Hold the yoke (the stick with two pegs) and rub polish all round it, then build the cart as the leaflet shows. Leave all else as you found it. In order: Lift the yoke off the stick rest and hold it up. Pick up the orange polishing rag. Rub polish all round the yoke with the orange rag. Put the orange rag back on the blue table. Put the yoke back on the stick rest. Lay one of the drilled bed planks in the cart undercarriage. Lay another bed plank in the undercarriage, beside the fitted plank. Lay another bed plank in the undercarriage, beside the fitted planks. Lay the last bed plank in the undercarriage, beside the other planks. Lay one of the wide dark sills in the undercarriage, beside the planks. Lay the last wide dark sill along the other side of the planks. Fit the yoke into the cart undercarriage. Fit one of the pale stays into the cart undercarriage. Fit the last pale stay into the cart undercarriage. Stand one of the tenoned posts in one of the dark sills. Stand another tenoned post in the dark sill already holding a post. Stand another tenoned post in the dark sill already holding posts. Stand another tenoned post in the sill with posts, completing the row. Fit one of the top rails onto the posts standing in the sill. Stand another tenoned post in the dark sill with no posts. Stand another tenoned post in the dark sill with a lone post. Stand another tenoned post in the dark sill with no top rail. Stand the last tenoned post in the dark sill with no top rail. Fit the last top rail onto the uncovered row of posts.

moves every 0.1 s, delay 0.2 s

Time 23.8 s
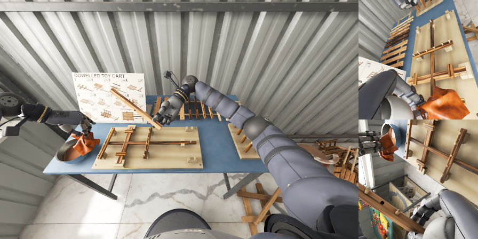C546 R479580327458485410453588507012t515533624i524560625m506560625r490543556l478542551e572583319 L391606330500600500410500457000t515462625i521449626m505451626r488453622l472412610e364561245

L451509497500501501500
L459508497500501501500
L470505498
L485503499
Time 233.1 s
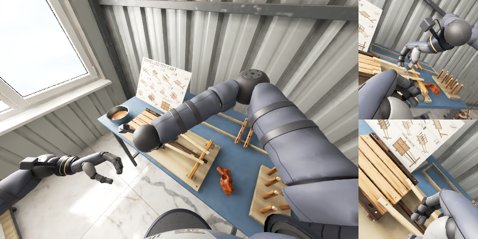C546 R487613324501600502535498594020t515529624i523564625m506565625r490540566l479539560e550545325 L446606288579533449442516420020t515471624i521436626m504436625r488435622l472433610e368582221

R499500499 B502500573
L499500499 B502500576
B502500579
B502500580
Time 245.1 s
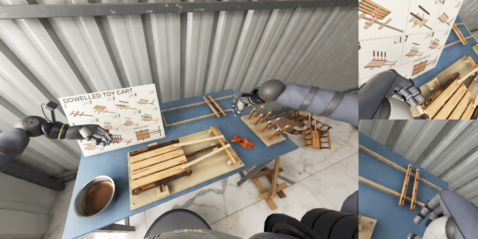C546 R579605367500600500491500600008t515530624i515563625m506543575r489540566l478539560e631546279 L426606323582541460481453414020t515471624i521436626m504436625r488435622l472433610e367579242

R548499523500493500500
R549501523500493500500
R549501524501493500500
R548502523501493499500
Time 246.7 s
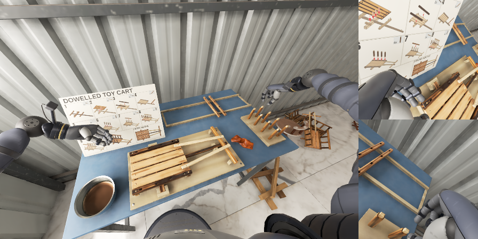C546 R629608391500600500468500595010t515529624i515564625m506544575r490540566l478539559e624551292 L426606322582541460481453414020t515471624i521436626m504436625r488435622l472433610e367579242

R499520501
R500518500
R500518500
R500516499
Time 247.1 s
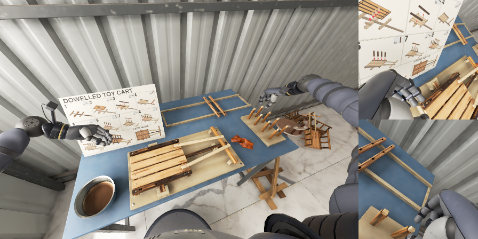C546 R629616391500600500468500595010t515529624i515564625m506544575r490540566l478539559e623554293 L426606322582541460481453414020t515471624i521436626m504436625r488435622l472433610e367579241

R500509500
hold
R500500500
Rt500504500i500497500
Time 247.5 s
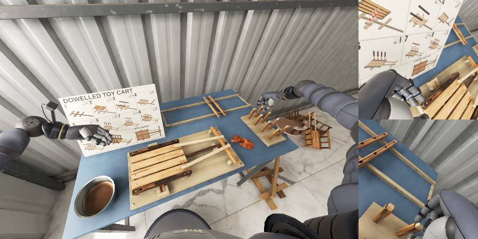C546 R629621391500600500468500595010t515529624i515564625m506544575r490540566l478539559e622556294 L426606322582541460481453414020t515471624i521436626m504436625r488435622l472433610e367579242

hold
Rt500504500i500496500
Rt500504500i500496500
Ri501496500
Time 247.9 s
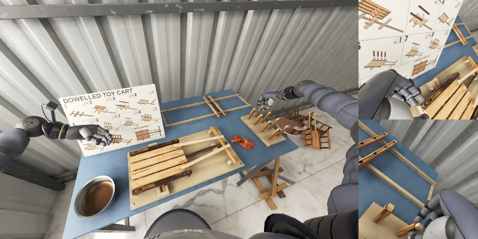C546 R629621391500600500468500595004t515533624i515561625m506544575r490540566l478539559e622556294 L426606323582541460481453414020t515471624i521436626m504436625r488435622l472433610e367579242

Rt500504500i501496500
Rt500502500
Rt500503499i500497499m500500499
Rt501508497i501492497m500500497r500500497l501500498
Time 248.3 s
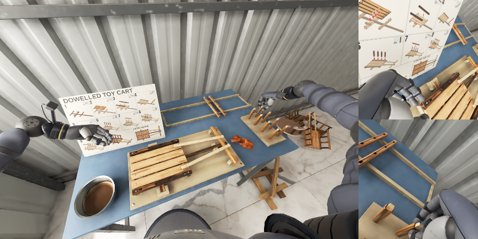C546 R629621391500600500468500595000t515535625i516558626m506544575r490540566l478539559e622556294 L426606323582541460481453414020t515471624i521436626m504436625r488435622l472433610e367579242

Rt501512496i501489496
Rt501511496m500500497r500500497l501501497
R500497500t501511496i502489496m500500497r500500497
R500493500m500500497l500500498
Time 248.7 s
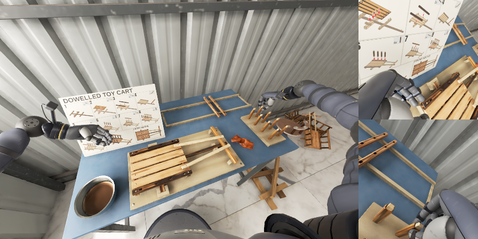C546 R629621391500600500468500595000t515537624i516557625m506544572r491540563l479539557e622556294 L426606323582541460481453414020t515471624i521436626m504436625r488435622l472433610e367579242

R500490500m500500497r499500497l500500498
R499488498
R495484490m500500497r500500497l500501498
R489480482e516484477 Le500500501
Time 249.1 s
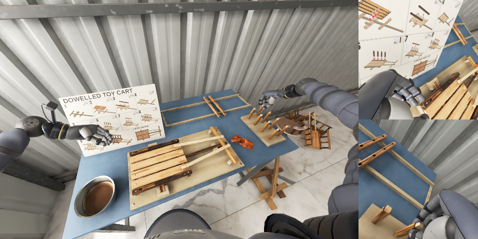C546 R629617391500600500468500595000t515537624i516557625m506544568r490540560l479540554e623554293 L426606322582541460481453414020t515471624i521436626m504436625r488435622l472433610e367579242

R477482474m500500497r500501498l500501498
R465488470
R458492472m500501497r500501499l500501498
R455494475
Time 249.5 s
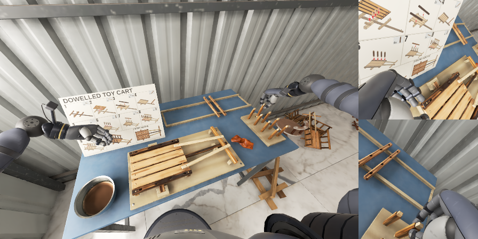C546 R619610381500600501468500595000t515537624i516557625m506544565r490541557l478541552e631549280 L426606323582541460481453414020t515471624i521436626m504436625r488435622l472433610e367579242

R453495477r500501499
R452495478
R452495479
R452496480r499501499e499496501
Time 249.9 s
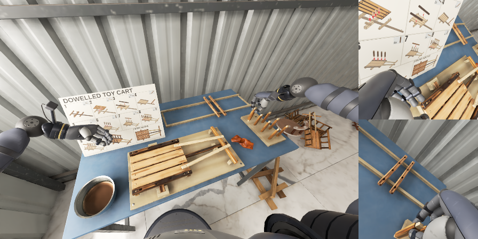C546 R597607369500600501468499595000t515537624i516557625m506545563r490542556l478542551e634549273 L426606323582541460481453414020t515471624i521436626m504436625r488435622l472433610e367579242

R452497481e497494506
R452497482
R451497482
R451497482
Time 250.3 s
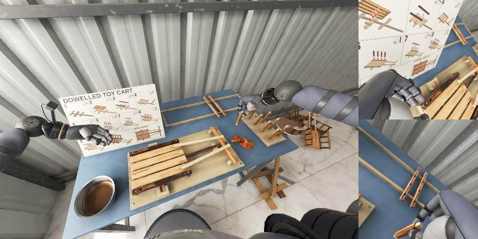C546 R578606362500600501468500595000t515537624i516557625m506545563r490543556l478542551e633547275 L426606323582541460481453414020t515471624i521436626m504436625r488435622l472433610e367579242

R451497482
R451497482e485490525
R451497483
R451498484
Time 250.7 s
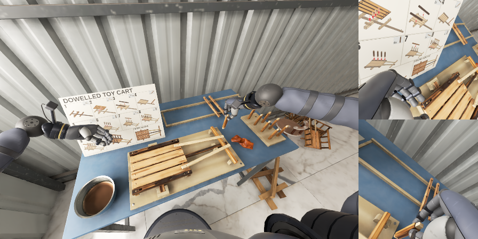C546 R554604353500600501468500595000t515537624i516557625m506545563r490543556l478542551e629544283 L426606323582541460481453414020t515471624i521436626m504436625r488435622l472433610e367579242

R450499483
R450498484e471489534
R451498484e467488534
R451497484e462491534
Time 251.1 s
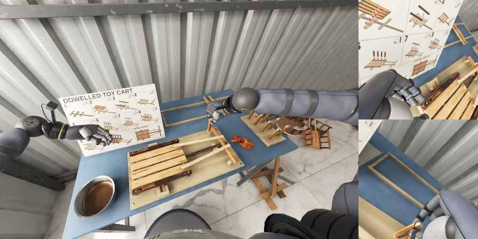C546 R532603346500600500468500595000t515537624i516557625m506545563r490543556l478542551e618540297 L426606322582541460481453414020t515471624i521436626m504436625r488435622l472433610e367579242

R451498484e458494533
R451499484e454494531
R450499485e452494528
R450499485e450495525
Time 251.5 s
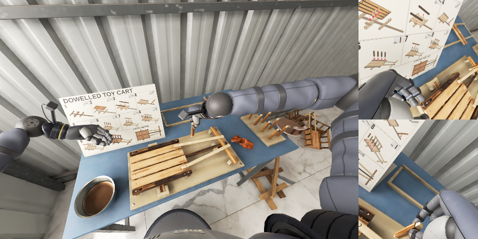C546 R513603340500600500468500595000t515537624i516557625m506545563r490543556l478542551e600537312 L426606323582541460481453414020t515471624i521436626m504436625r488435622l472433610e367579242

R451499484e448496521
R451499484e447497517
R451499485e446499513
R450499485e446500509
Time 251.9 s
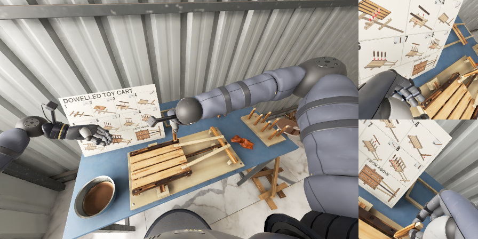C546 R488603333500600500468500595000t515537624i516557625m506545563r490543556l478542551e578535322 L426606323582541460481453414020t515471624i521436626m504436625r488435622l472433610e367579242

R450500485t502511497e445501505
R451501485e448504502
R452502486e449503498
R454503486e453507496
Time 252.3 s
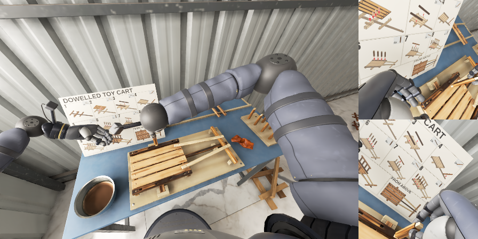C546 R467603327500600500468500595000t515537624i516557625m506545563r490543556l478542551e554535324 L426606323582541460481453414020t515471624i521436626m504436625r488435622l472433610e367579242

R462504489e462514496
R472505492e475520498
R486503496
R497501499
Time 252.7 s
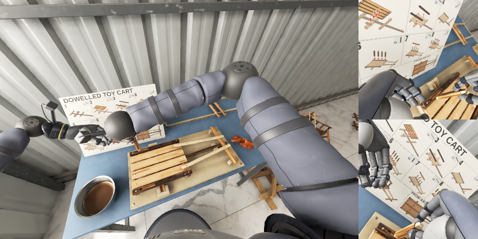C546 R452604323500600500468500595000t516537624i516557625m506545563r490543556l478542551e537541323 L426606323582541460481453414020t515471624i521436626m504436625r488435622l472433610e368579242

hold
hold
R500502500e501505501
R500504501501500501500e500510501
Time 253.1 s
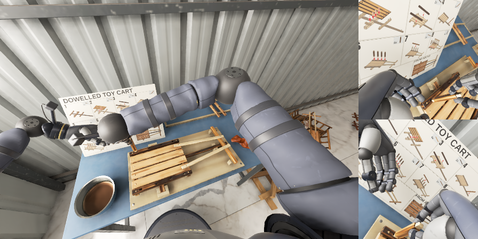C546 R451605322500600500468500595000t516537624i516557625m506545563r490543556l478542551e536542323 L426606323582541460481453414020t515471624i521436626m504436625r488435622l472433610e367579242

Re501507501
hold
R500502500e501507501
R500505500e501510501
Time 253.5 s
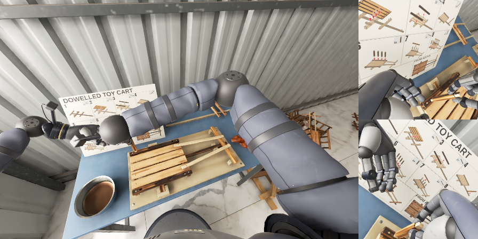C546 R451606323499600501468499595000t516537624i516557625m506545563r490543556l478542551e536545323 L426606322582541460481453414020t515471624i521436626m504436625r488435622l472433610e367579241

R500505500e501511501
R500504501e501513501
R501503500
hold
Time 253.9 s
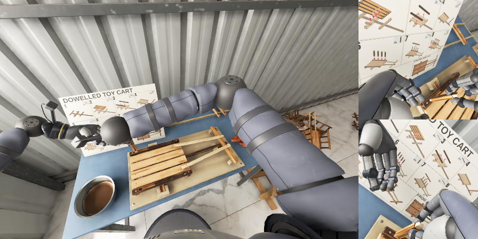C546 R451608323499600501468499595000t516537624i516557625m506545563r490543556l478542551e537550323 L426606323582541460481453414020t515471624i521436626m504436625r488435622l472433610e367579242

hold
hold
R500503500
R500506500e499510501
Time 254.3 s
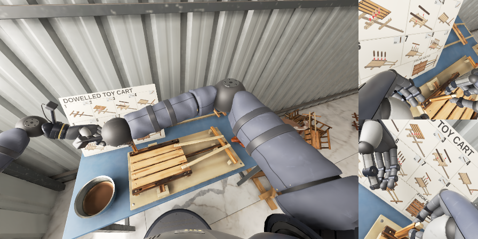C546 R451608323499600501468499595000t516537624i516557625m506545563r490543556l478542551e537550324 L426606323582541460481453414020t515471624i521436626m504436625r488435622l472433610e367579242

Re500511500
R500501500t501508497i501492497
Rt500503499i500497499
Rt500499500i500501500
